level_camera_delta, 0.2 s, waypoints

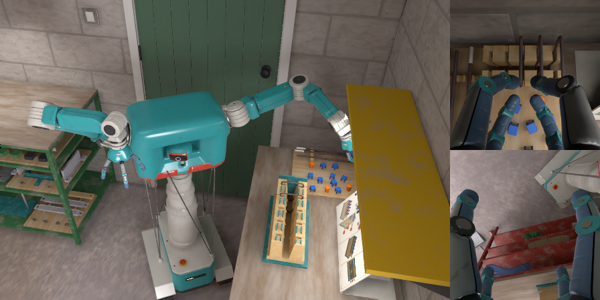R -358 998 1116, 0 100 0, 95 0 33, 126, tips 0 -73 123, 72 0 123, 0 72 123, -72 0 123. L 599 1112 1353, 57 81 -10, 44 -41 -80, 23, tips 0 18 123, 18 0 123, 0 -18 123, -18 0 123. Base. Camera 1287, 1 62 78, 100 -1 0

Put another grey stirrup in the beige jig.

R500500500 L521514503500500500500t500500500i500500501m500499500r500500500 B500500500
